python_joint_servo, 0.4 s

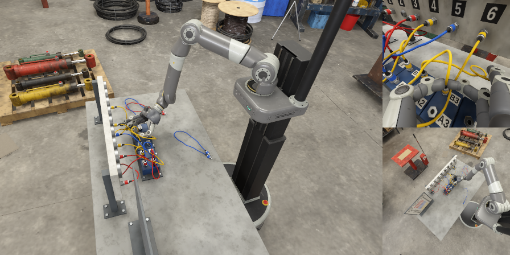R joints 43 70 9 101 94 57 -99, 666 -164 933, 77 39 -50, 45 -89 0, 0, tips 0 -13 156, 30 100 174, 0 10 158, -30 98 175. Torso joints 969. Base. Camera 836 868 1989, -32 -65 -69, -93 37 8
arm.servo_j([0.751, 1.225, 0.159, 1.768, 1.633, 0.996, -1.724])
arm.gripper.move(0.000)
arm.move_thumb(0.000, -0.013, 0.156)
arm.move_index(0.030, 0.100, 0.174)
arm.move_middle(0.000, 0.010, 0.158)
arm.move_ring(-0.030, 0.098, 0.175)
torso.move(0.969)
base.move(0.000, 0.000, 0.000)

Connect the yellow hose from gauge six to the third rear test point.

arm.servo_j([0.755, 1.215, 0.157, 1.775, 1.627, 0.998, -1.723])
arm.move_thumb(0.000, 0.003, 0.146)
arm.move_index(0.030, 0.100, 0.175)
arm.move_middle(0.000, -0.016, 0.140)
arm.move_ring(-0.030, 0.098, 0.176)
